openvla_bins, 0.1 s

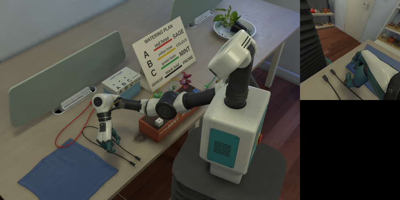R -150 218 1540, 41 76 50, -27 62 -73, 18, tips 17 24 107, 17 70 107, 6 44 74, -10 40 67, -21 39 60. Base. Camera 1296, 0 -74 -68

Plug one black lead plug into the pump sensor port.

135 138 135 129 127 127 47 128 126 129 127 131 130 129 128 129 128 128 129 128 128 128 128 128 128
